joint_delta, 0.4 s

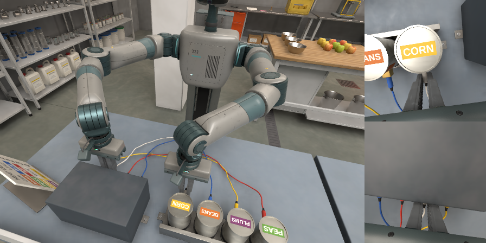R joints 95 26 -98 62 97 -86 37, 768 -224 66, 1 0 -100, -1 -100 0, 11. L joints 97 6 -104 51 -77 84 -138, 771 49 67, 0 0 -100, -2 -100 0, 11. Torso joints 595. Base. Camera 1096 87 649, -75 -15 -64, -23 97 5

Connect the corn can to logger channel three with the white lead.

R500501499502502499501515 L499498501494504506496515 B499500500
